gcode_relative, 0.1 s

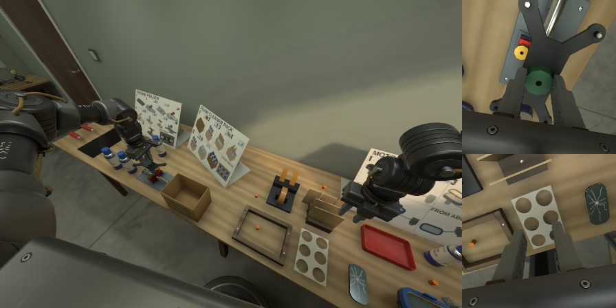R 419 -291 241, 0 0 -100, -34 -94 0, 31. L 528 545 144, 0 0 -100, -100 9 0, 29. Base. Camera 129 19 726, 68 17 -71, 24 -97 0

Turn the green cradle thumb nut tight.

T2 G91 G1 X0.0 Y0.0 Z0.0 A0.0 B0.0 C0.0 S0.0
